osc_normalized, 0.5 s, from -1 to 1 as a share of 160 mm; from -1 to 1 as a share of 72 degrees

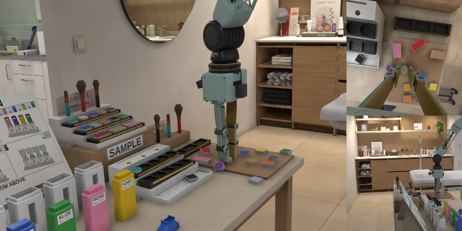R 674 -229 39, -1 -1 -100, 0 -100 1, 28. Camera 93 798 455, 58 -77 -25, -81 -59 -5

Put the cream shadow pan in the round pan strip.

[0.218, 0.469, 0.303, 0.032, -0.029, -0.001, 0.80]
